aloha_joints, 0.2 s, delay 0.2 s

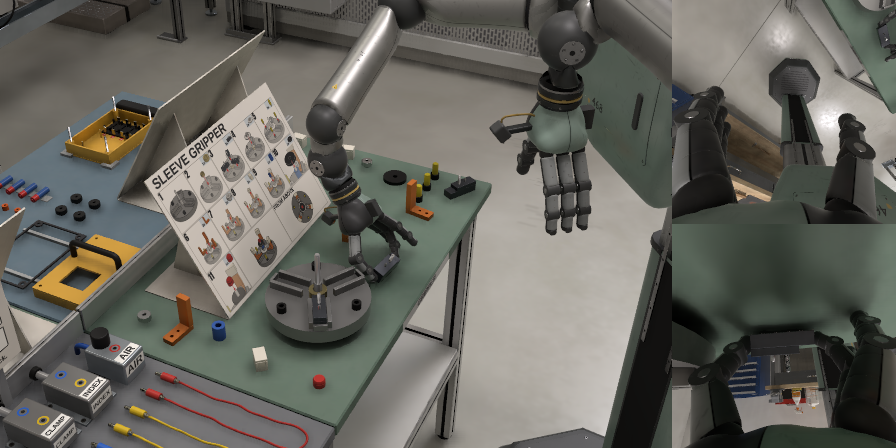R joints 85 44 -121 86 -55 32 -89, 440 -226 23, -38 40 -84, -74 -67 2, 66, tips 0 -44 145, 23 79 144, 0 39 147, -23 80 145. L joints 133 38 -87 140 -80 44 -73, 311 129 400, 0 0 -100, 0 -100 0, 126, tips 0 76 145, 23 -74 147, 0 -74 147, -23 -74 147. Torso joints 833. Base. Camera 852 1096 1119, -19 -79 -59, -97 24 -1
[2.330, 0.670, -1.519, 2.448, -1.403, 0.776, -1.276, 1.00, 0.000, 0.076, 0.145, 0.023, -0.074, 0.147, 0.000, -0.074, 0.147, -0.023, -0.074, 0.147, 1.486, 0.761, -2.116, 1.501, -0.968, 0.552, -1.552, 0.52, 0.000, -0.044, 0.145, 0.023, 0.079, 0.144, 0.000, 0.039, 0.147, -0.023, 0.080, 0.145, 0.833, 0.000, 0.000, 0.000]

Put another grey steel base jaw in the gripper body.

[2.330, 0.667, -1.518, 2.447, -1.403, 0.778, -1.275, 1.00, 0.000, 0.076, 0.145, 0.023, -0.074, 0.147, 0.000, -0.074, 0.147, -0.023, -0.074, 0.147, 1.457, 0.742, -2.124, 1.432, -0.960, 0.632, -1.598, 0.40, 0.000, -0.021, 0.141, 0.023, 0.078, 0.145, 0.000, 0.005, 0.137, -0.023, 0.078, 0.145, 0.833, 0.000, 0.000, 0.000]
